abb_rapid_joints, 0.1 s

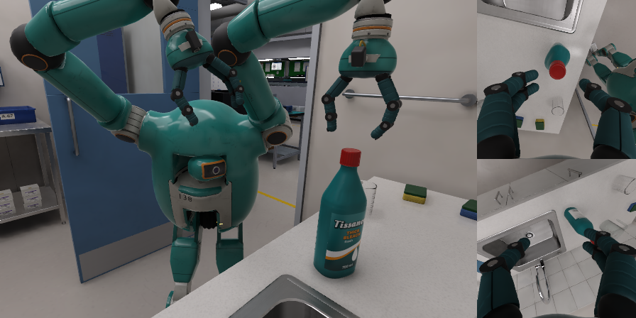R joints 143 51 -70 96 124 -79 -35, 385 70 1246, 15 44 -88, -53 79 31, 85, tips 0 -51 147, 12 50 147, -12 50 147. L joints 161 4 110 90 -132 -102 -7, 420 336 1221, -1 0 -100, -60 -80 0, 64, tips 0 45 146, 12 -36 147, -12 -36 147. Torso joints 433. Camera 905 120 1299, -96 0 -29, -1 100 2
T_ROB_R: MoveAbsJ [143.3,50.9,-69.8,95.9,123.7,-78.7,-35.1], vmax, fine, tool0;
T_ROB_R: g_MoveTo 84.7;
T_ROB_R: Set_thumb [0.0,-51.5,146.6];
T_ROB_R: Set_index [11.5,50.3,147.3];
T_ROB_R: Set_middle [-11.5,50.3,147.3];
T_ROB_L: MoveAbsJ [160.5,3.8,109.9,90.2,-132.2,-101.9,-7.2], vmax, fine, tool0;
T_ROB_L: g_MoveTo 63.7;
T_ROB_L: Set_thumb [0.0,44.9,146.0];
T_ROB_L: Set_index [11.5,-35.9,146.9];
T_ROB_L: Set_middle [-11.5,-35.9,146.9];
Set_torso [433.3];

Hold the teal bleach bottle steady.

T_ROB_R: MoveAbsJ [137.2,52.7,-67.9,99.7,120.1,-71.5,-41.5], vmax, fine, tool0;
T_ROB_R: g_MoveTo 97.0;
T_ROB_R: Set_thumb [0.0,-58.0,145.5];
T_ROB_R: Set_index [11.5,56.5,146.1];
T_ROB_R: Set_middle [-11.5,56.5,146.1];
T_ROB_L: MoveAbsJ [161.4,3.9,111.6,90.4,-132.9,-100.7,-14.2], vmax, fine, tool0;
T_ROB_L: g_MoveTo 53.8;
T_ROB_L: Set_thumb [0.0,35.9,146.0];
T_ROB_L: Set_index [11.5,-33.6,146.9];
T_ROB_L: Set_middle [-11.5,-33.6,146.9];
